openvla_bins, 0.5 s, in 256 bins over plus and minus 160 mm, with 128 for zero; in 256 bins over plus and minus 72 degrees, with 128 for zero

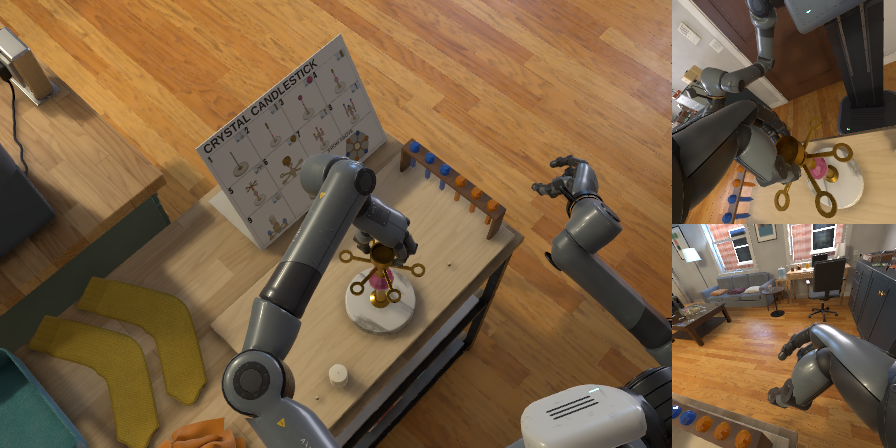R 429 -94 1408, -45 -10 89, 72 -62 30, 29, tips 17 15 124, 26 78 125, 6 43 74, -13 41 66. L 88 53 1289, 5 46 88, -94 -26 19, 42, tips 18 -14 124, 26 -73 125, 6 -72 125, -14 -42 56. Camera 2229, -4 -47 -88

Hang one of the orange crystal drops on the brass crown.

128 128 128 128 128 128 77 128 128 128 128 128 128 128 128 128 128 128 128 127 127 129 124 89 55 128 128 131 128 128 125 128 128 126 128 128 128 128
